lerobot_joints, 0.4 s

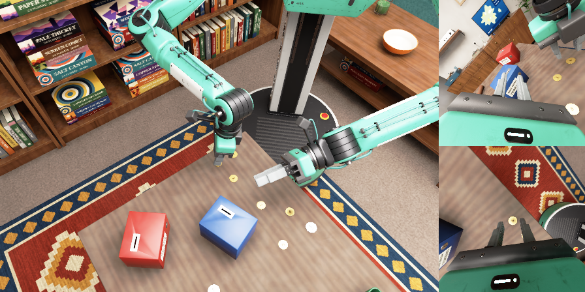R joints 61 41 -70 95 60 -98 128, 608 -258 47, 4 -18 -98, -98 -19 0, 36. L joints 76 16 -101 77 110 2 100, 713 -137 127, 44 -86 -27, -66 -11 -75, 22. Torso joints 629. Camera 1099 -178 822, -56 -9 -83, -15 99 0
{"right_j1.pos": 60.8, "right_j2.pos": 40.7, "right_j3.pos": -69.7, "right_j4.pos": 94.7, "right_j5.pos": 60.3, "right_j6.pos": -98.2, "right_j7.pos": 128.0, "right_grip.pos": 33, "left_j1.pos": 76.4, "left_j2.pos": 16.1, "left_j3.pos": -101.3, "left_j4.pos": 76.8, "left_j5.pos": 109.8, "left_j6.pos": 1.8, "left_j7.pos": 100.0, "left_grip.pos": 20, "t1.pos": 628.6}

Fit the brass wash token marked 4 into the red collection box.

{"right_j1.pos": 60.1, "right_j2.pos": 40.7, "right_j3.pos": -69.8, "right_j4.pos": 94.2, "right_j5.pos": 59.8, "right_j6.pos": -97.4, "right_j7.pos": 127.6, "right_grip.pos": 33, "left_j1.pos": 76.6, "left_j2.pos": 16.0, "left_j3.pos": -101.7, "left_j4.pos": 76.8, "left_j5.pos": 110.1, "left_j6.pos": 1.8, "left_j7.pos": 100.0, "left_grip.pos": 20, "t1.pos": 628.5}
